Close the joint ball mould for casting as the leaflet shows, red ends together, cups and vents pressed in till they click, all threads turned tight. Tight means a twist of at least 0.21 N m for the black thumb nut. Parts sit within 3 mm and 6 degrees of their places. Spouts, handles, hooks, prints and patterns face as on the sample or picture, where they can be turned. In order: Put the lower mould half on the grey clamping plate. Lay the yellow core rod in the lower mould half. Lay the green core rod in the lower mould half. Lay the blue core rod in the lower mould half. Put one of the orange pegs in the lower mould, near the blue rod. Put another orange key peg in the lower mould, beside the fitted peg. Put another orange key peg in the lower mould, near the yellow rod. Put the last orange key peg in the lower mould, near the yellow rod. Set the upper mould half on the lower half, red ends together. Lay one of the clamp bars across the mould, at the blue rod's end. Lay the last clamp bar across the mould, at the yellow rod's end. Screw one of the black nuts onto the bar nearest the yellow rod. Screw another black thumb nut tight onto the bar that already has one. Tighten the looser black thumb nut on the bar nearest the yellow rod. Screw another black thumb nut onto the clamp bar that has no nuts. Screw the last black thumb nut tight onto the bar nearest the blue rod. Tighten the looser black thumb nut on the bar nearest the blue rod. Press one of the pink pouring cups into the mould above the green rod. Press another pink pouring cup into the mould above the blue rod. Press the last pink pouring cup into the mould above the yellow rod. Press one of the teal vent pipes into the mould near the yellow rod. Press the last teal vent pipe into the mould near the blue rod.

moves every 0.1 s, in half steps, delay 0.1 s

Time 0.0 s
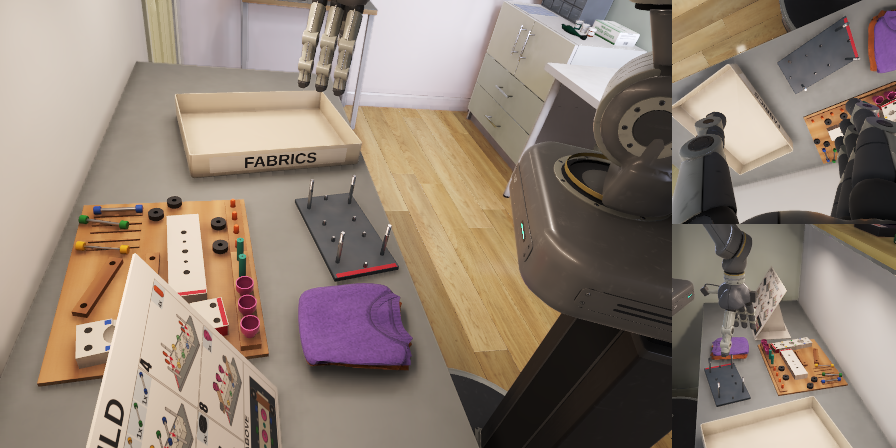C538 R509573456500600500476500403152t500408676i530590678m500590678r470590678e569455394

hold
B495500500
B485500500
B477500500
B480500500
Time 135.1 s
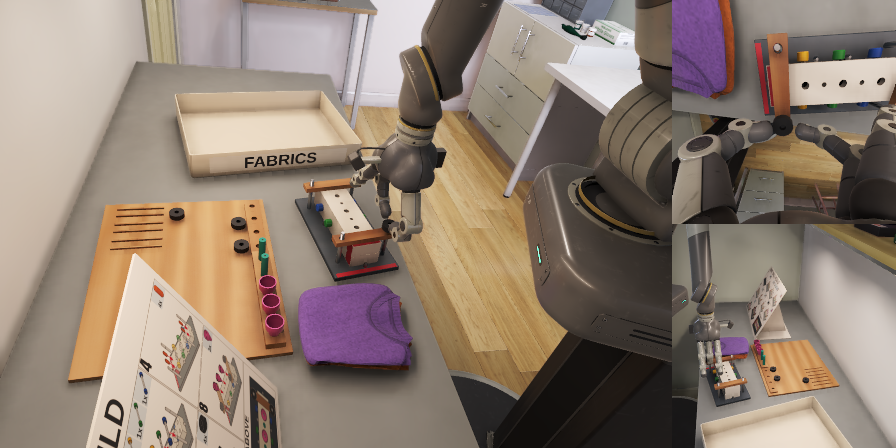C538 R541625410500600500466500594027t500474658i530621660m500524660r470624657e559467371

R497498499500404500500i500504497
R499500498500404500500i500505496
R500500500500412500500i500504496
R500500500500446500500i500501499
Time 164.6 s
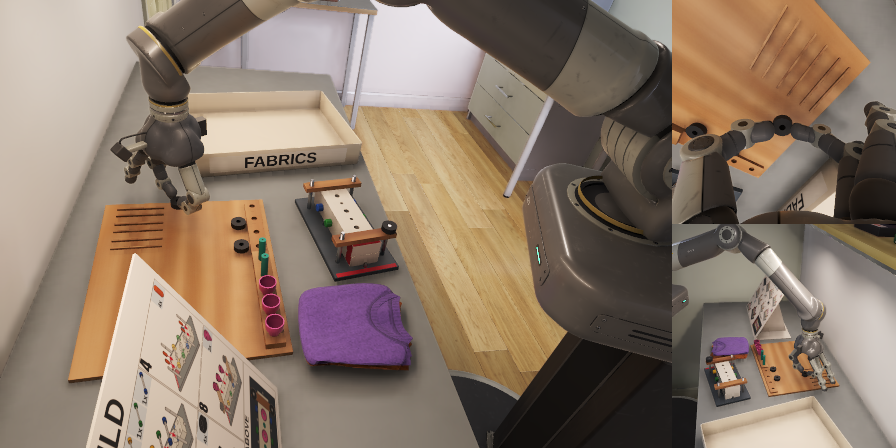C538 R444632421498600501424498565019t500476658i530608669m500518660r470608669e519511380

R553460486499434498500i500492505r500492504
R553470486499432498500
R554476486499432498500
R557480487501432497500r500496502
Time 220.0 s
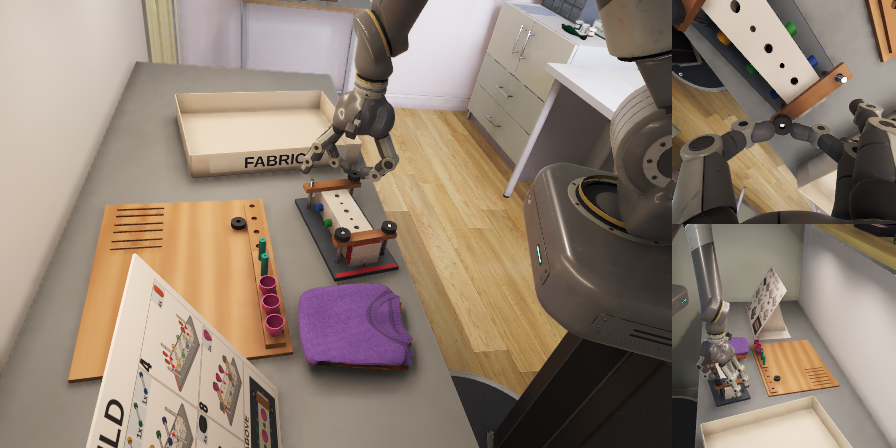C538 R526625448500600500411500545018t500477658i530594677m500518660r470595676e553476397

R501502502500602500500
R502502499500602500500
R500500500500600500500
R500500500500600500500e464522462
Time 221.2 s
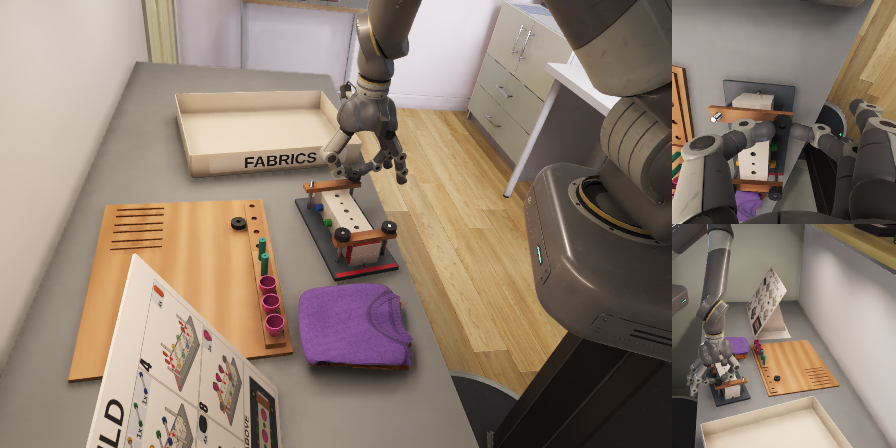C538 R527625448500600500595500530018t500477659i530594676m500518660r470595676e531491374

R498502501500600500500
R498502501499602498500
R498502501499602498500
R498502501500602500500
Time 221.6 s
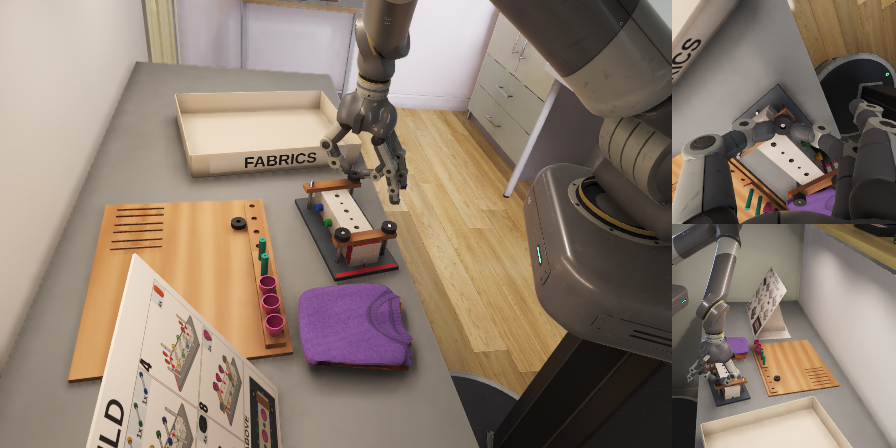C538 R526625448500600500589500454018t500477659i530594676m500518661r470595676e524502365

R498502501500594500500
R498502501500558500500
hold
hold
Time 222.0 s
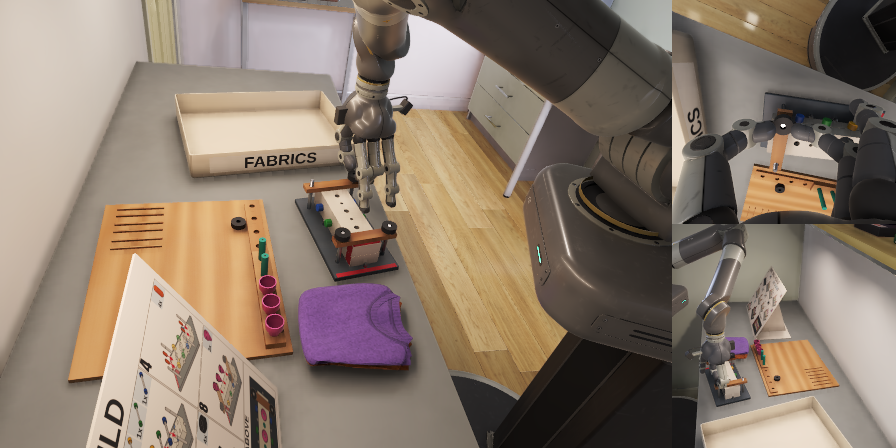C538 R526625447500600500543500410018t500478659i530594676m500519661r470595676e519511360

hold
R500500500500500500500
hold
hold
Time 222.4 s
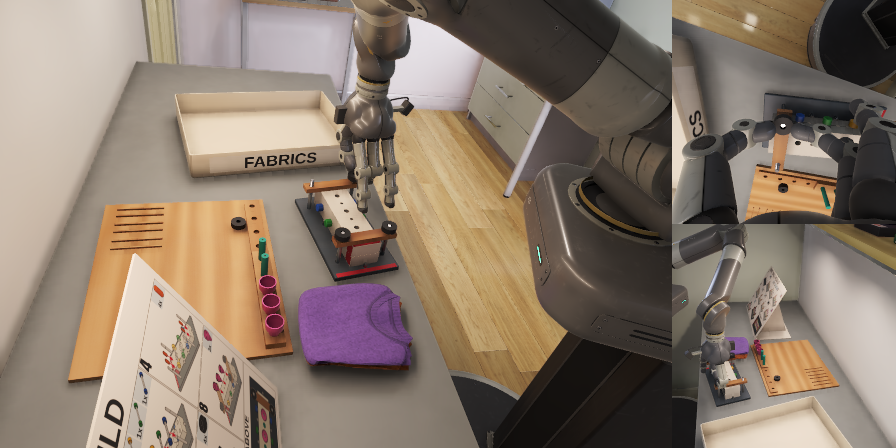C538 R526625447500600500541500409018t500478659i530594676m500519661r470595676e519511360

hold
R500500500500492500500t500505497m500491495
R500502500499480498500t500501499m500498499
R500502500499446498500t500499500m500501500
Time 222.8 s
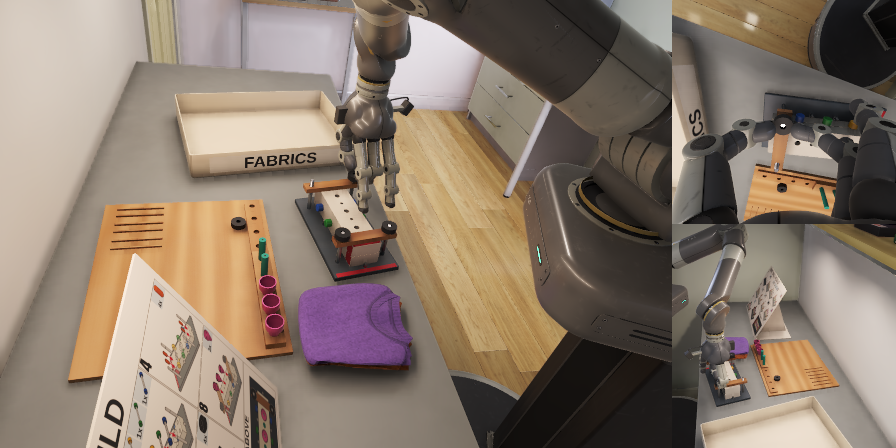C538 R526625447500600500544501410018t500478659i530594676m500519661r470595676e519511360

R501502502500412500500t500497500m500503500
R503500501500396500500t500495500m500504500
R503500501500394500500m500504500
R503500501500394500500i500507497r500507497
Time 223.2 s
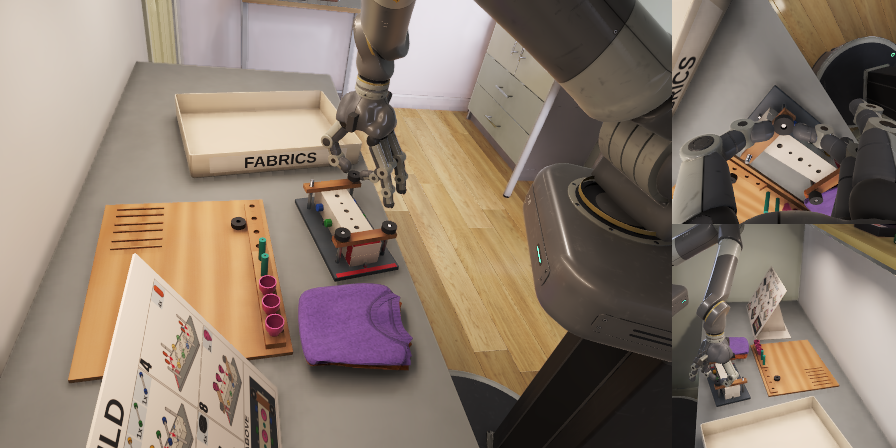C538 R526625448500600500590500457024t500475658i530594676m500522661r470595676e523502365

R501500502500396500500t500499500i500518490m500502500r500517491
R500500500500396500500i500523486r500523486
R500500500500396500500t500501500i500521486m500500499r500519487
R501498502500396500500i500514490r500514489
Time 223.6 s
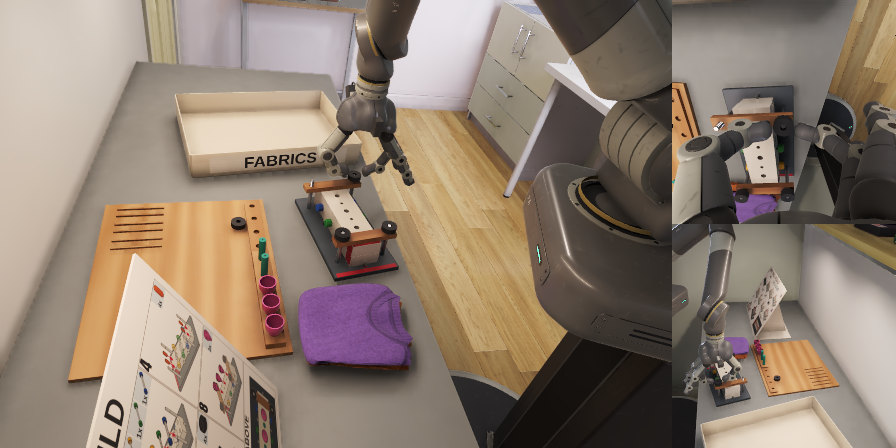C538 R526626448500600500593500536028t500473658i530612667m500524661r470613667e530492373

R501498502500396500500i500509493r500508493
R498500501500398500500r500505495
R498500501500398500500
R498498501500396500500r500502498
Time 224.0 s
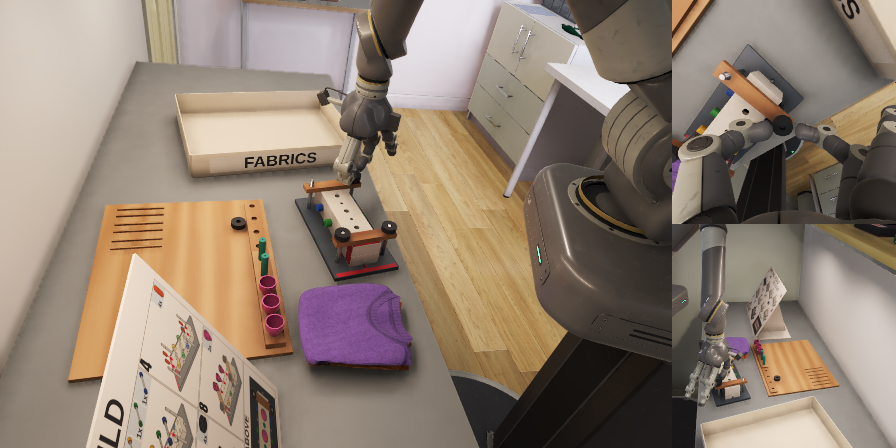C538 R526626448500600500539500592027t500474658i530623658m500524660r470623658e539484382

R500498500500396500500i500501499e528480530
R500500500500398500500
R499500498500398500500
R500500500500398500500
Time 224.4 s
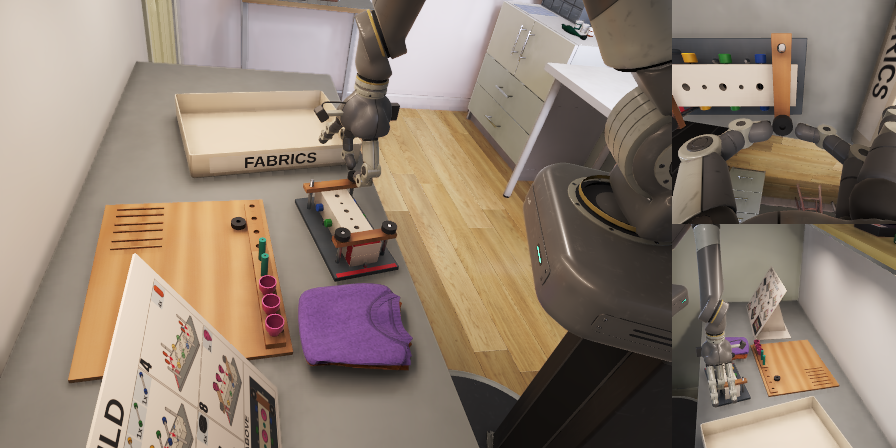C538 R526625448500600500460500592027t500474658i530624657m500524660r470625657e546479390

R500500500500396500500
R497500499500396500500
R499498498500404500500
R500500500500442500500
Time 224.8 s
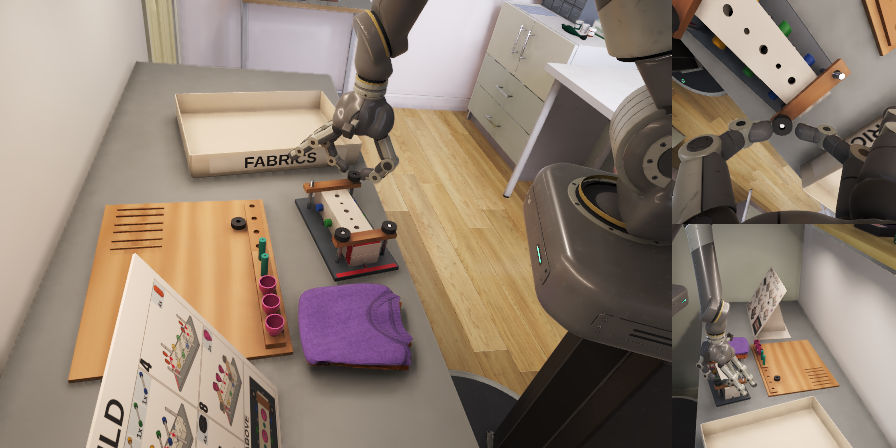C538 R525625448500600500406500535027t500474658i530625657m500524660r470625657e553476397

R500500500500482500500
hold
hold
Rt500504500m500496500
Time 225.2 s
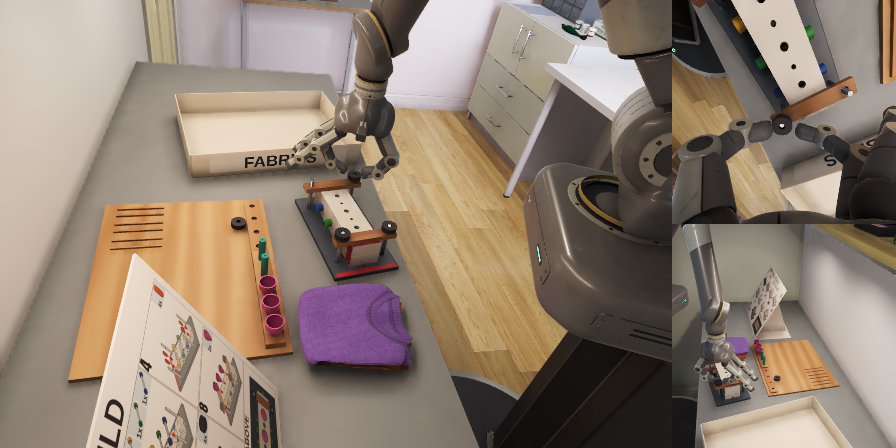C538 R525625448500600500402500518027t500474658i530625657m500524660r470625657e555475400

Rt500505500m500495500
hold
Rt500499499m500495500
Rm500495500
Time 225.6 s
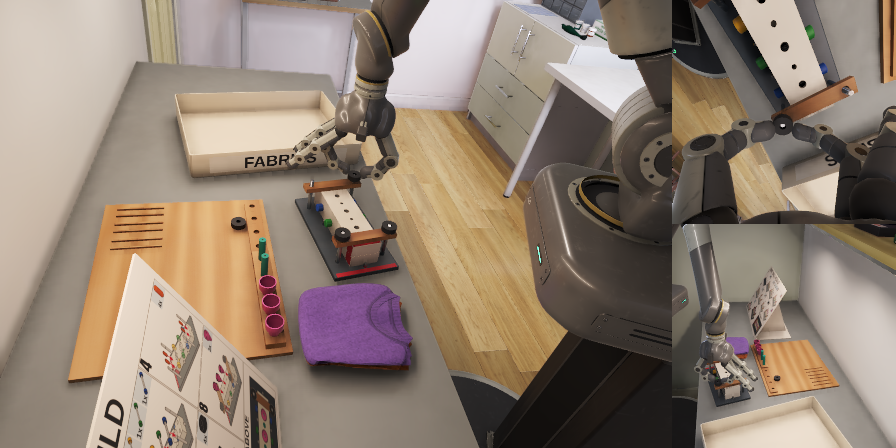C538 R526625448500600500402500519020t500477659i530625657m500520660r470625657e555475400

Rt500498499m500495500
Rt500500499m500499500
Rt500504498i500498502m500496497r500497503
Rt500507497i500493506m500491494r500494505
Rt500509497m500487493r500493506
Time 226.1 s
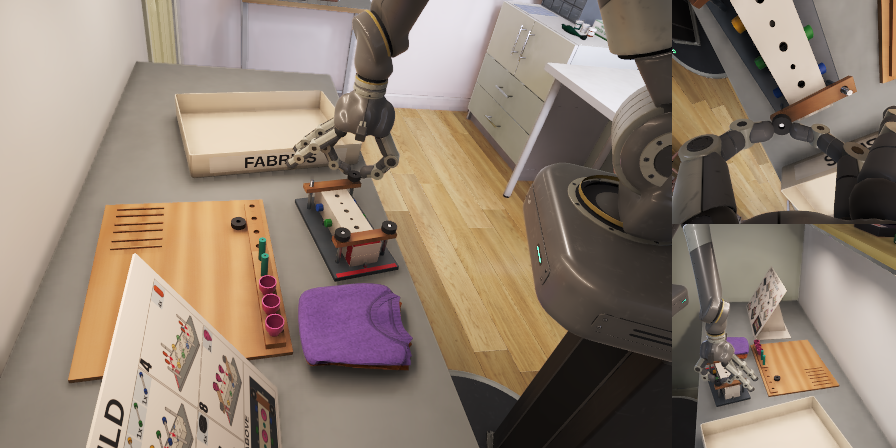C538 R525625448500600500402500519018t500475657i530624657m500517660r470624657e555475400

R500500500500508500500i500492506r500492506
R500500500500546500500t500509497i500492506m500486493r500492506
R500500500500584500500t500509496i500492506r500492506
R500502500500602500500i500492505m500485492r500492505
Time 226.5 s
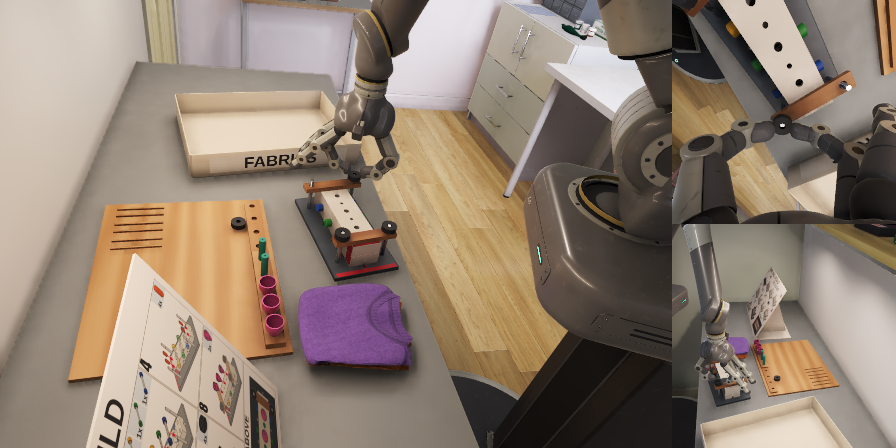C538 R526625448500600500406500534018t500476658i530616664m500518661r470616664e554475398

R500502500500606500500i500492505r500492505e465516464
R500502500500606500500i500492505r500492505
R500502500500604500500i500492505r500492505
R500502500500604500500i500492505r500492505
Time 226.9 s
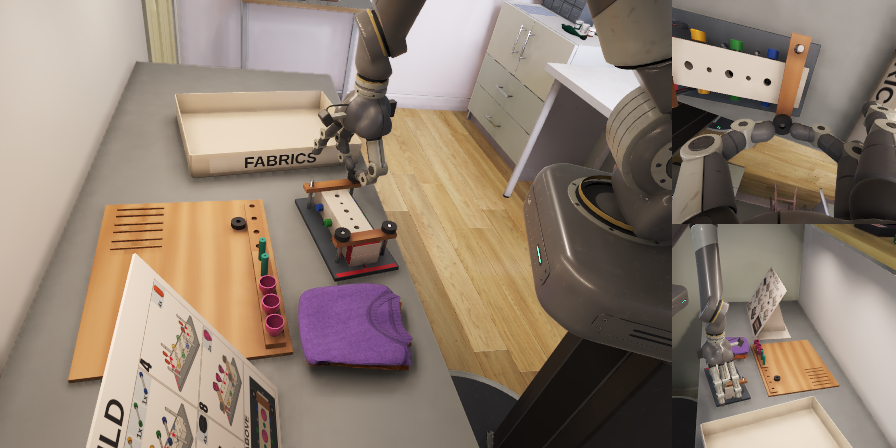C538 R526625448500600500459500591018t500477658i530606671m500518661r470606670e547478391

R500502500500604500500i500494503r500492504
R500502500502606499500
R500502500502606499500e459532454
R500502500500604500500i500498501r500497501
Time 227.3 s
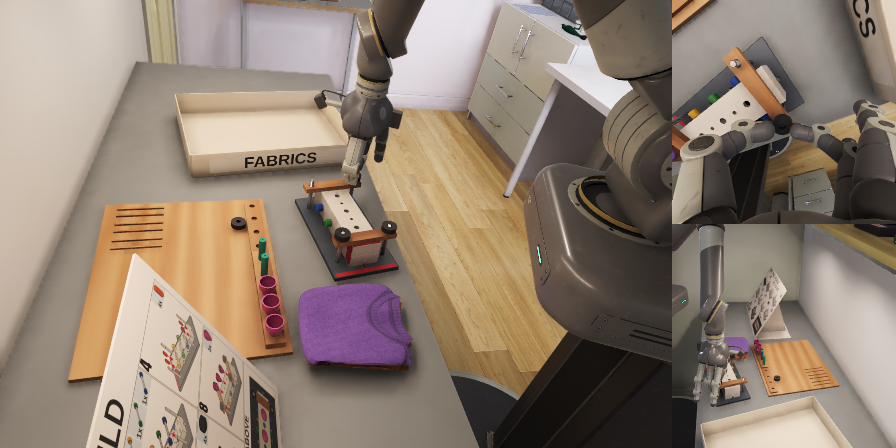C538 R526625448500600500538500592018t500477658i530598675m500518661r470597675e540483384

R499502498500604500500
R499502498500606500500
R497502499499604498500
R498502501499604498500
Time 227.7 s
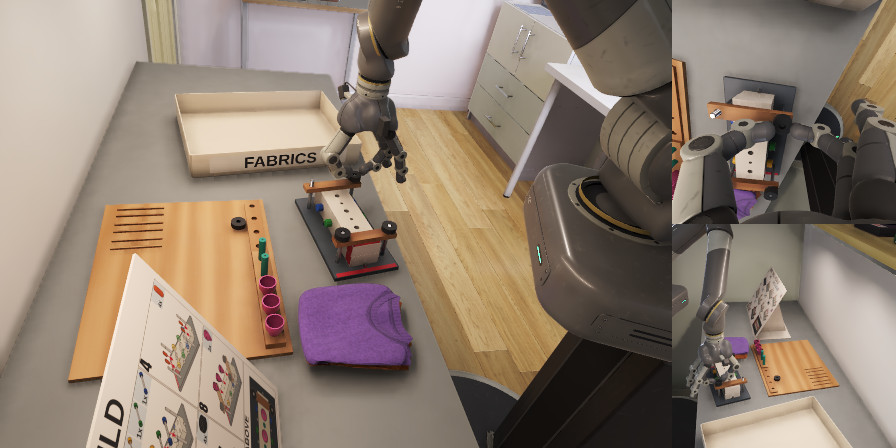C538 R527625448499600500594501535018t500477658i530596676m500518661r470595676e532490374

R498502501500606500500
R498502501500606500500
R498502501500604500500
R498502501500604500500
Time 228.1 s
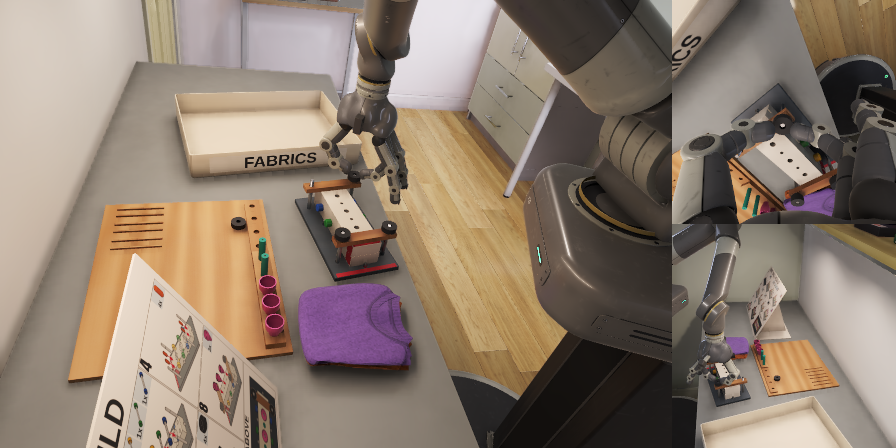C538 R526625447500600500590500456018t500477658i530596676m500518661r470595676e524501366

R498502501500598500500e471562468
R498502501499560498500
R498502501499520498500
R499502503500502500500
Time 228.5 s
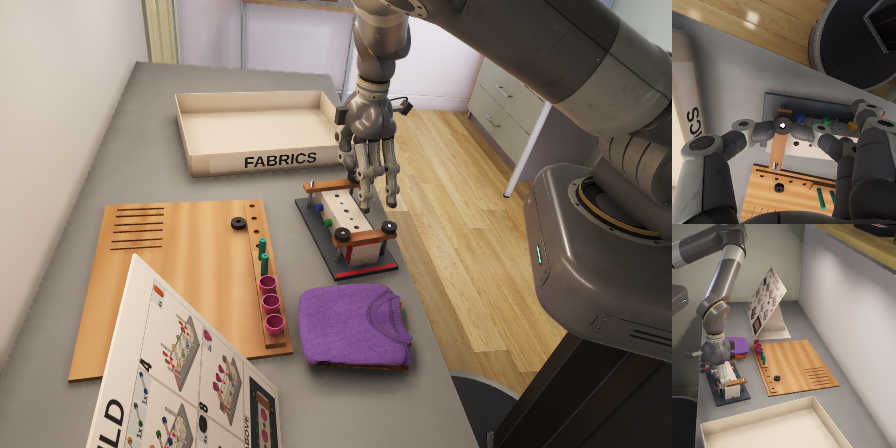C538 R526625447500600500543500410018t500477658i530596676m500518661r470595676e519512360

hold
R500500500500500500500
hold
hold
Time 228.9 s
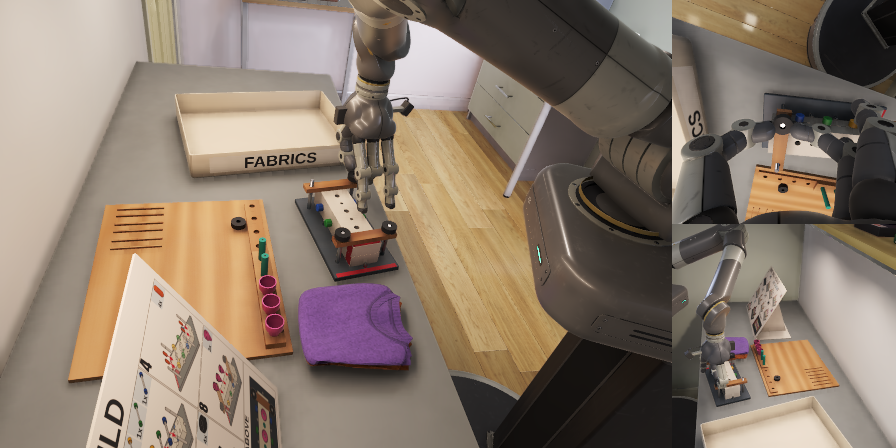C538 R526625447500600500541500409018t500477658i530596676m500518661r470594676e519512359

hold
R500500500500500500500
hold
hold
hold
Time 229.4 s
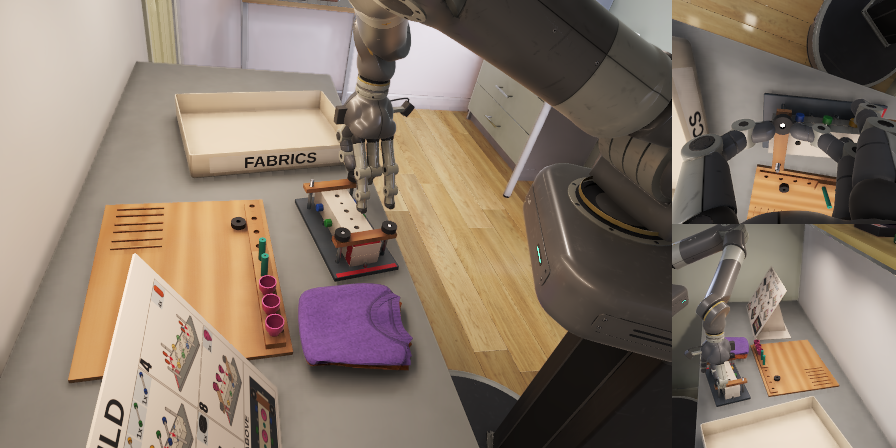C538 R526625447500600500540500409018t500477658i530596676m500518661r470594676e519512359

Rt500508496i500499500m500486492
R500500500500492500500t500504498m500493497
R501502502500480500500t500499500i500501500m500500501
R501502502499446498500t500498500i500501500m500502500
R501502502499410498500t500496500m500503500
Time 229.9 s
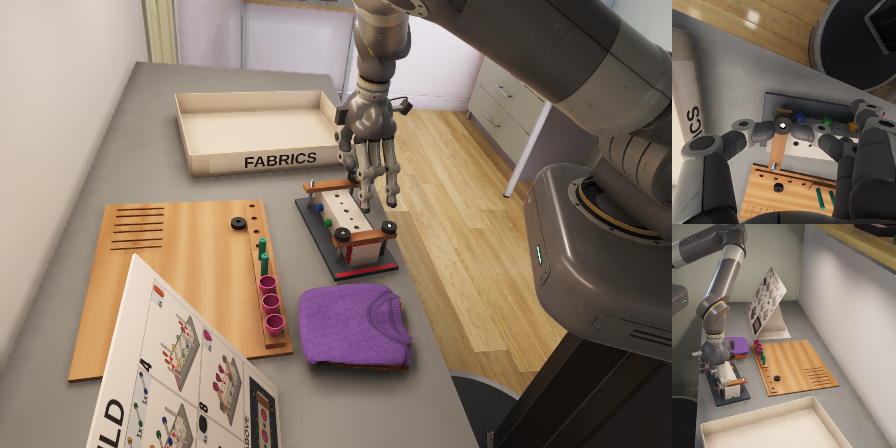C538 R526625447500600500551500414018t500477658i530596676m500518661r470594676e519511360

R503502503500396500500t500495500m500504499
R503500501500394500500t500497500m500504500
R501500502500396500500i500503498m500504500r500504498
R498498501500396500500i500515491m500502500r500515492
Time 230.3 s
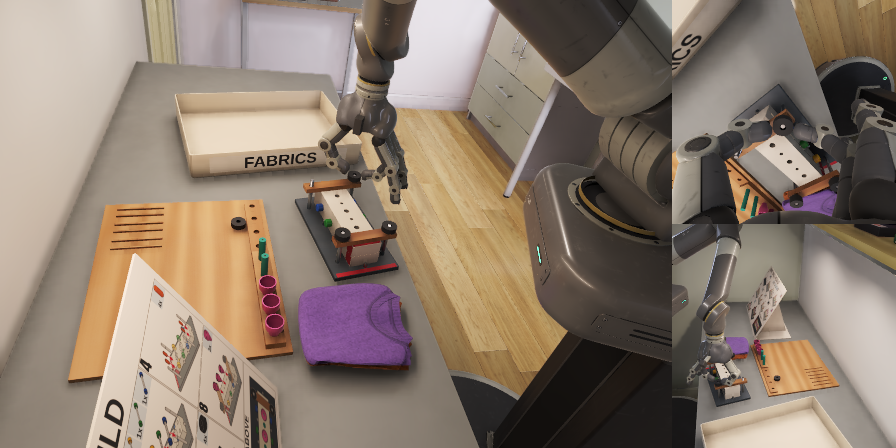C538 R526626448500600500597500476026t500473658i530597676m500523661r470595676e524500367

R501498502500396500500t500501500i500517490r500517491
R501500502500396500500i500516490m500500499r500521487
R500500500500396500500i500515489r500517488
R500500500500398500500i500512491r500513490
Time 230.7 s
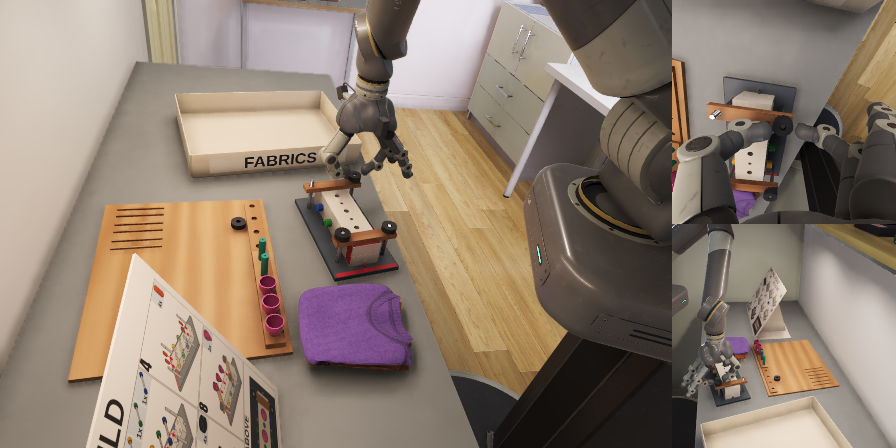C538 R526626448500600500584500554027t500473658i530613666m500524660r470614665e532490375

R500498500500398500500
R498498501500396500500i500504496
R498500501500396500500e530478534
R500500500500398500500i500503497r500501499
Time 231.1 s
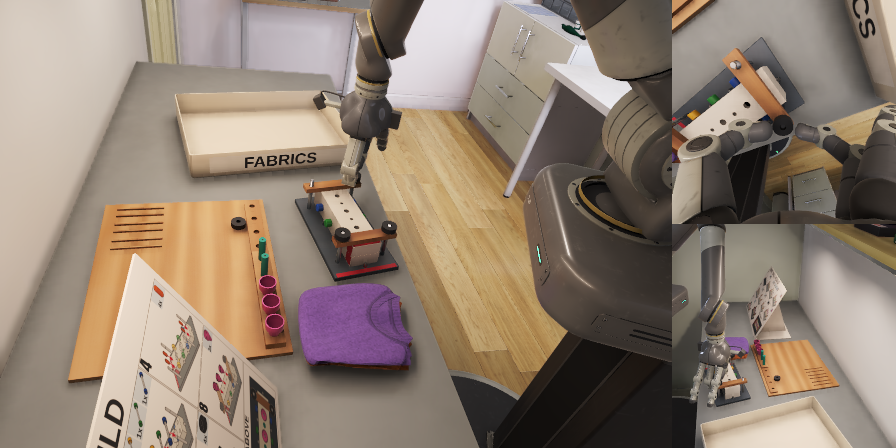C538 R526626448500600500519500598027t500474658i530622660m500524660r470624658e540482384

R500500500500396500500i500503497
R500500500500396500500i500503497
R498500501500398500500i500503497
R497498499500398500500i500503497
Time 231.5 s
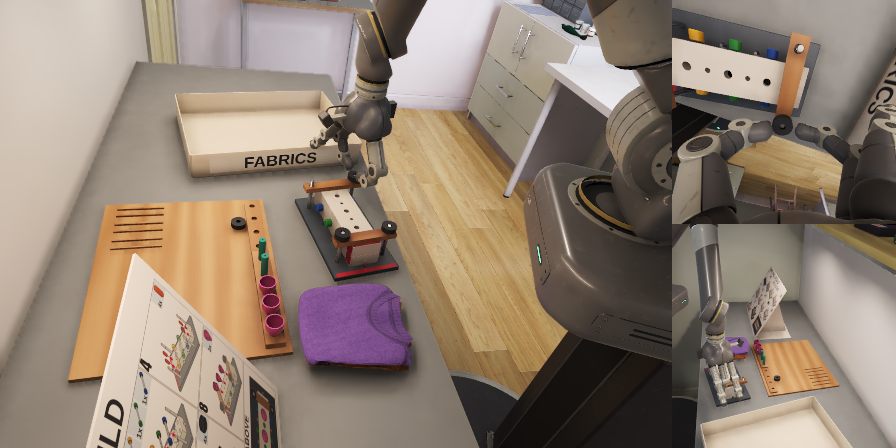C538 R526626448500600501442499582027t500474658i530619662m500524660r470624657e547478392

R499498498499398498500i500503497
R501500497499404498500
R500500500500440500500i500506494
hold
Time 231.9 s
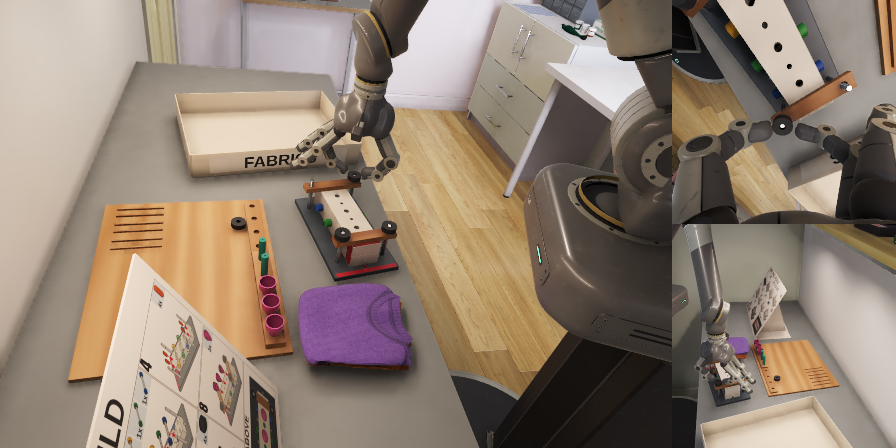C538 R526626448500600500402500521027t500474658i530617663m500524660r470624657e554475399

R500500500
hold
Rt500504500m500496500
Rt500505500m500495500
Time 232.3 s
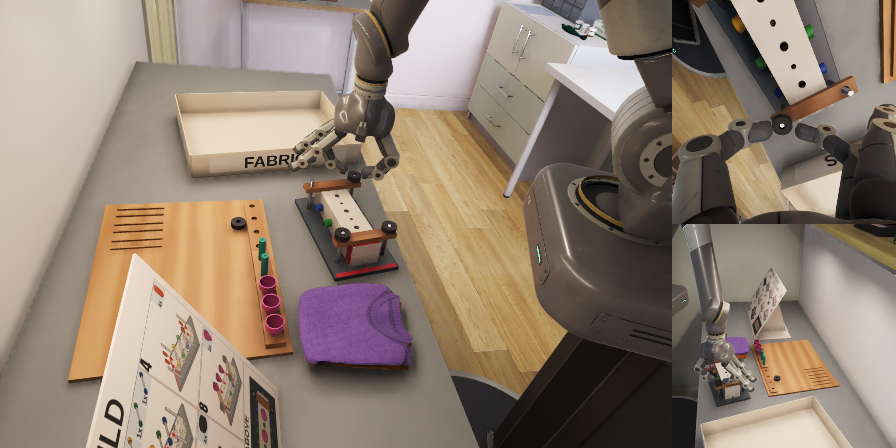C538 R526626448500600500402500519027t500474658i530619662m500524660r470624657e555475399

hold
Rt500499500m500495500
Rm500495500
Rm500495500
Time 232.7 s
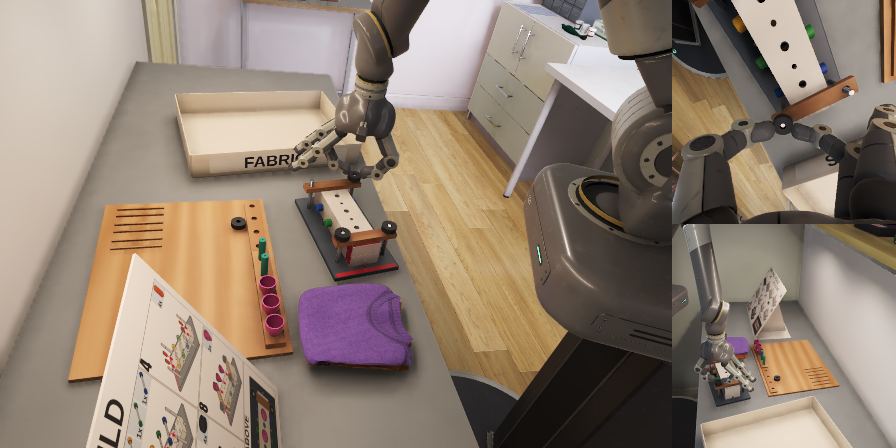C538 R526625448500600500402500519019t500476658i530619662m500519660r470624657e555475399

Rt500502499m500498499
Rt500506498i500503498m500494496r500494505
Rt500509496i500498501m500489493r500493506
Ri500494504m500487493r500493506
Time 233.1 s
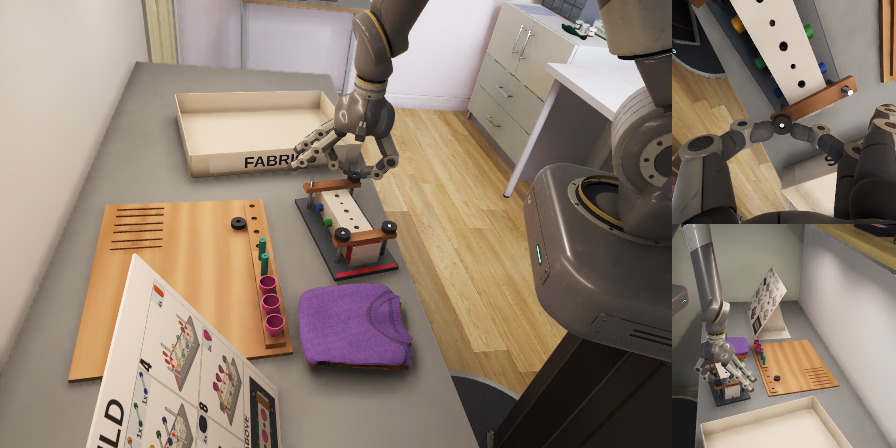C538 R526625448500600500402500519019t500476658i530620661m500518660r470622659e555475399

R500500500500506500500t500510496i500492506m500486493r500492506
R500500500500544500500i500492506r500492506e484506485
R500500500500586500500i500492505r500492506
R500502500500602500500i500492505m500485492r500492505
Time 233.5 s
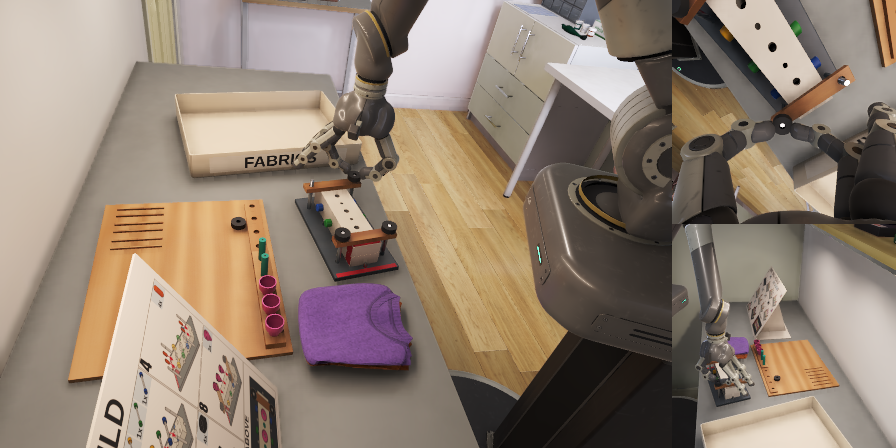C538 R526625448500600500409500542018t500477658i530611668m500518660r470613666e553476398

R500502500500606500500i500492505r500492505
R500502500500606500500i500492505r500492505
R500502500500604500500r500492505e464520462
R500502500500604500500
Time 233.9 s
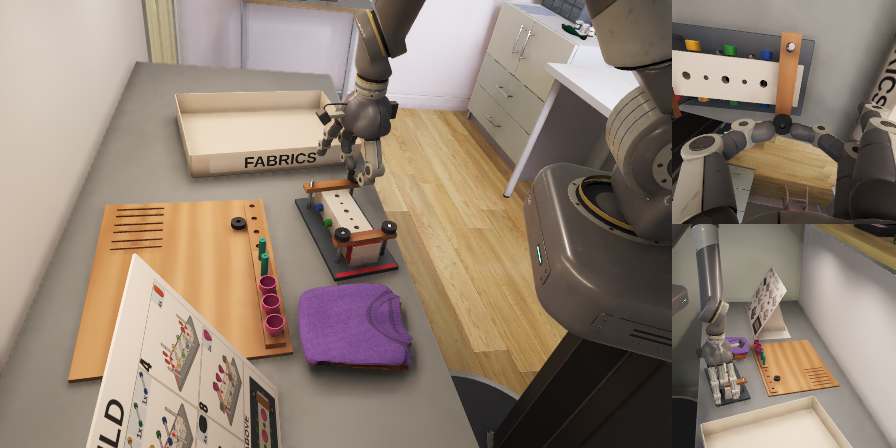C538 R526625448500600500469501595018t500477658i530602673m500518660r470604672e547478391

R500502500502606499500
R500502500502606499500
R500502500500604500500
R500502500500604500500
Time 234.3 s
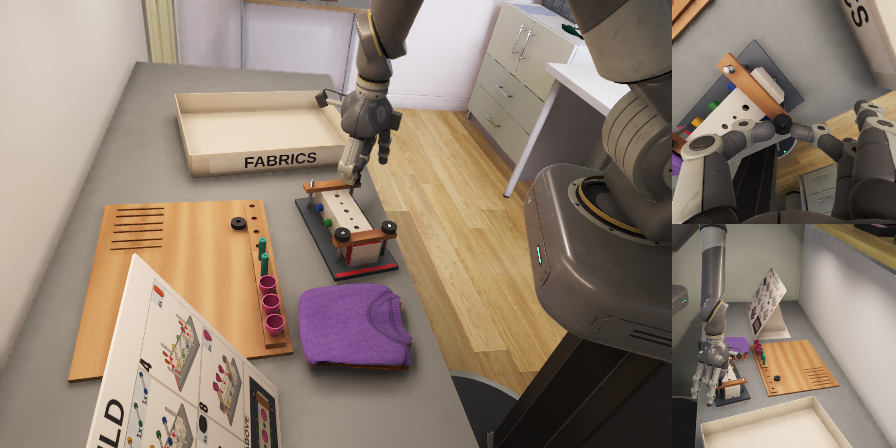C538 R526626448500600500548500588018t500477658i530600675m500518660r470599675e539483383

R500502500502606499500
R497502499502606499500e459544454
R498502501500604500500
R498502501500604500500
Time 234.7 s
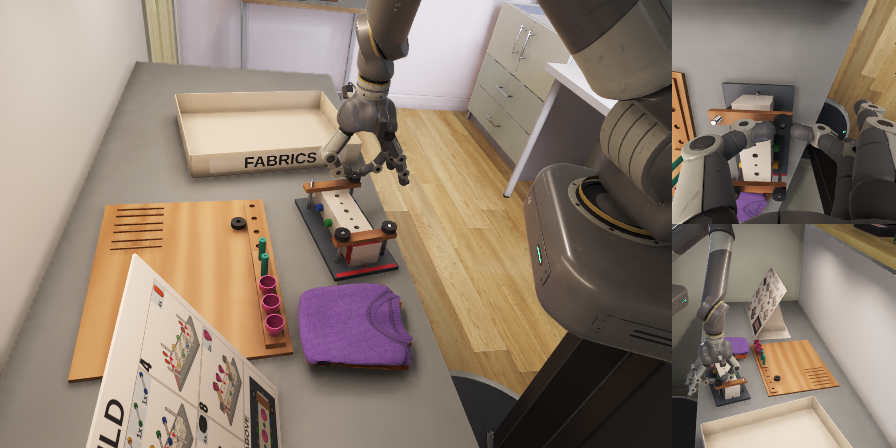C538 R527626448500600500597500525018t500477659i530599675m500518661r470599675e531491374

R498502501500606500500
R498502501500606500500
R498502501499604498500
R498502501499604498500
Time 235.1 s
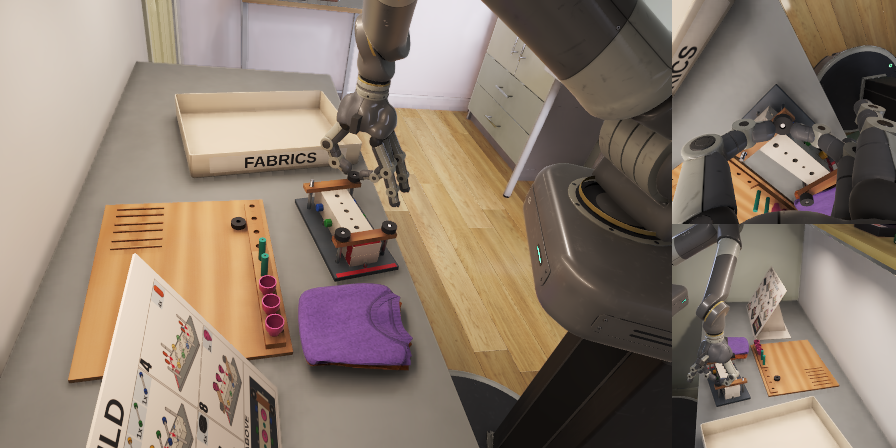C538 R526626447500600500585500447018t500477659i530599675m500518661r470599675e524501365

R498502501500598500500
R498502501500560500500
R500502500500520500500
hold
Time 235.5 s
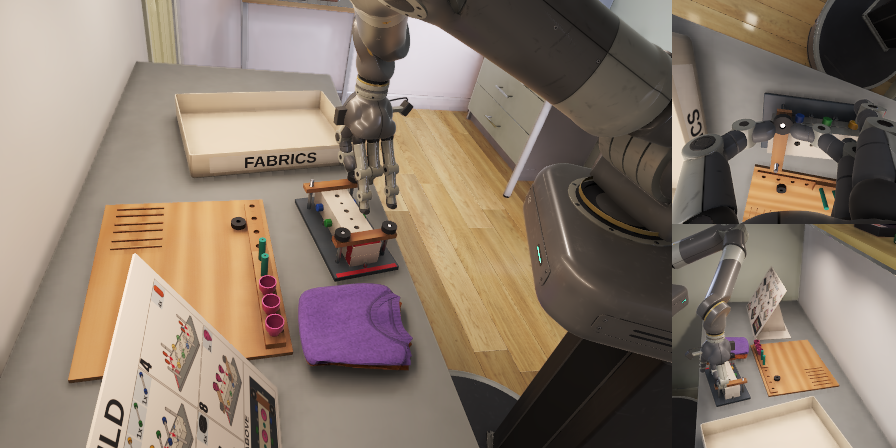C538 R526626447500600500542500409018t500477659i530599675m500518661r470599675e519511360

hold
R501502502500492500500t500504498m500492497
R501502502500482500500t500501500m500499500
R501502502500448500500t500498500m500501500
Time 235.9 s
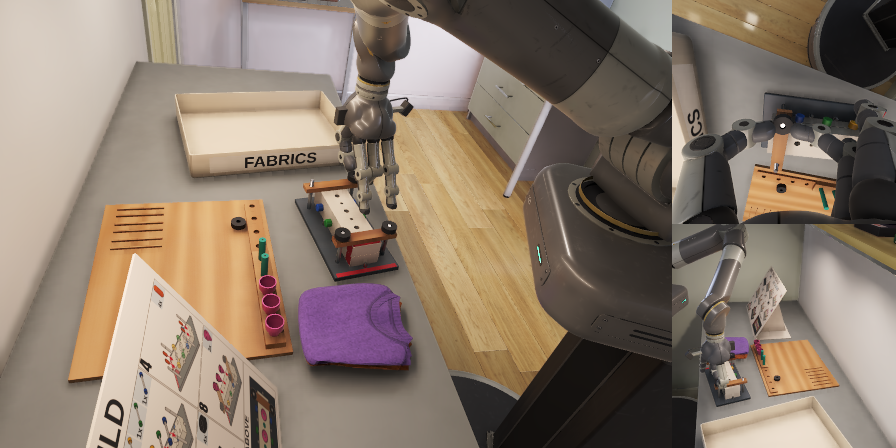C538 R526626447500600500545500411018t500477659i530599675m500518661r470599675e519511360

R501502502499412498500t500497500m500503500
R503502501499396498500t500495500m500504500e522454530
R501500502500394500500m500504500
R501500502500396500500i500503498m500504500r500503498
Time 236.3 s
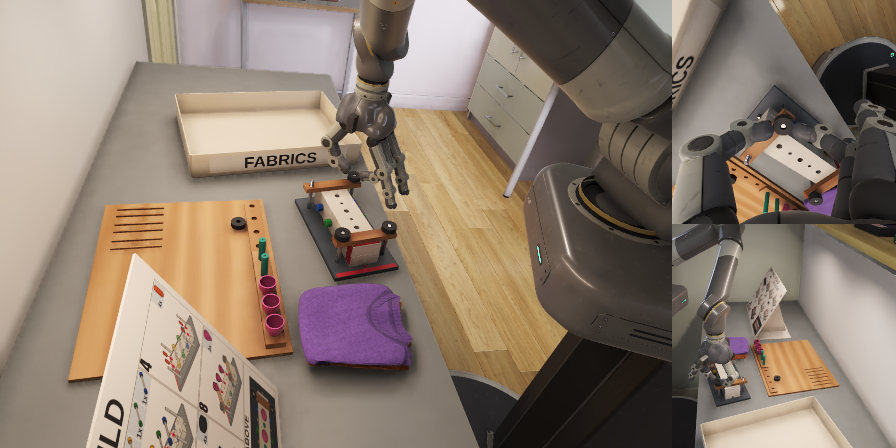C538 R526626448500600500590500457024t500474659i530599675m500521661r470599675e522503364

R501498502500396500500t500500499i500514491m500502499r500514491
R501498502500396500500i500519487r500515490
R500500500500396500500i500519487r500516489
R500500500500396500500i500513490r500514490
